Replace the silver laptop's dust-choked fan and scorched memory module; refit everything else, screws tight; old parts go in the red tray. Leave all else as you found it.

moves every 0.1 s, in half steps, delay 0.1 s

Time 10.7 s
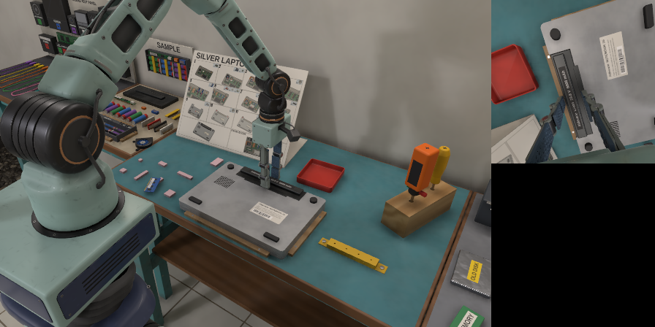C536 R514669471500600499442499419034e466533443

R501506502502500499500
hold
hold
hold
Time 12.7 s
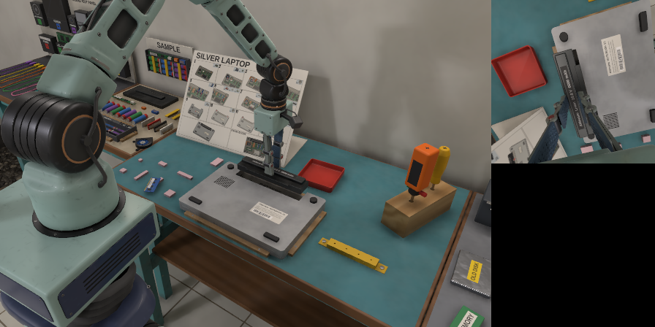C536 R515661474501600500442500419023e464529441

R475490513500480500500
R472494516500470500500
R466496517500464500500
R460498519498464501500
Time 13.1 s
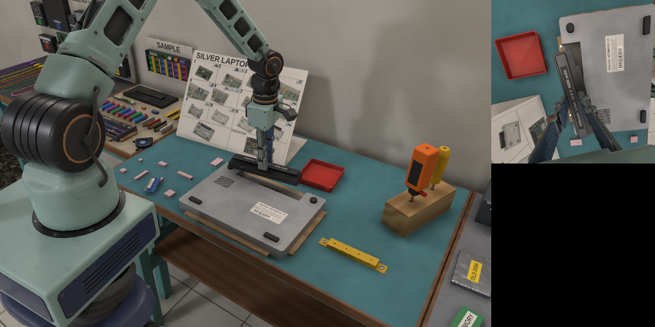C536 R509659477501600500458501409023e461526440

R458498521500464503500
R459496522501464502500
R461496521500464500500
R459498522500464500500
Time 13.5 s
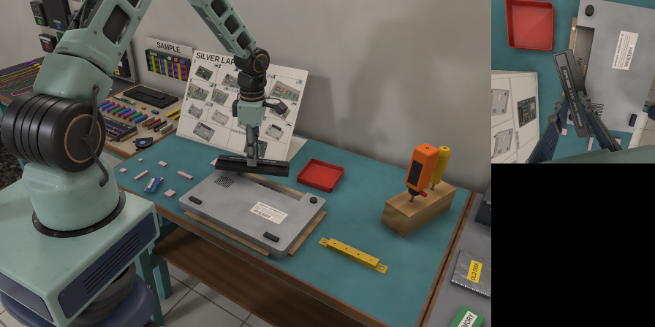C536 R502659481500600500481500402023e458525440

R459498522501464502500
R461496521501464502500
R460496519500464500500
R460498519500464500500
